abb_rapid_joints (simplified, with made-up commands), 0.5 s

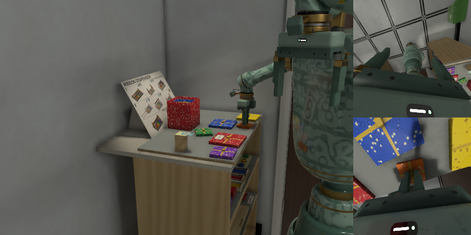R joints 104 124 -121 130 94 -86 77, 190 -492 38, 0 0 -100, -66 -75 0, 12. L joints 143 72 -104 110 -126 146 -168, 378 379 368, 1 0 -100, 50 -86 0, 110. Torso joints 315. Base. Camera 700 948 502, -11 -95 -28, -99 12 -3
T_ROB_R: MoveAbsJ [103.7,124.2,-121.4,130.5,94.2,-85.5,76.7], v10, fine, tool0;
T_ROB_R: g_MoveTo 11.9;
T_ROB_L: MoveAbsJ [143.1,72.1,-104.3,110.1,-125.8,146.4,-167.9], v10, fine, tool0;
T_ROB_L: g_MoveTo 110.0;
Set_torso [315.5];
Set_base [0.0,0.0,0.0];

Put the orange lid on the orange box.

T_ROB_R: MoveAbsJ [101.3,123.4,-109.8,131.9,105.0,-93.6,74.5], v100, fine, tool0;
T_ROB_R: g_MoveTo 0.0;
T_ROB_L: MoveAbsJ [143.2,72.0,-104.3,110.0,-125.8,146.5,-167.9], v10, fine, tool0;
Set_base [0.0,-0.1,0.0];
